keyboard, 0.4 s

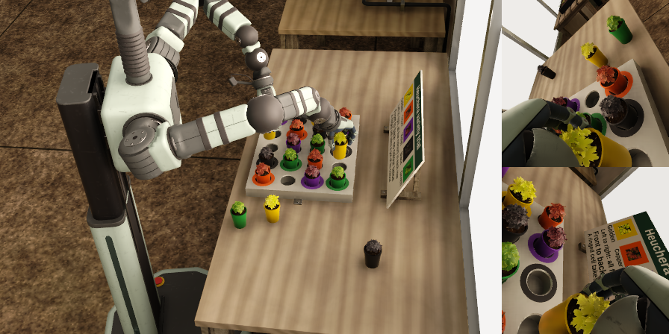R 161 1246 1546, 0 100 0, 74 0 68, 39, tips 12 14 105, 18 65 106, 4 65 105, -11 59 102. L -43 1246 1654, 0 100 0, -35 0 94, 38, tips 13 -13 105, 18 -63 106, 3 -64 105, -11 -58 103. Base. Camera 1370, -5 65 76, 100 8 0

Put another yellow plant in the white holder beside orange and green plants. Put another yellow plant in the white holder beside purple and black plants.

R> d1 f30 s1 x15 L> d1 f31 s2 x15
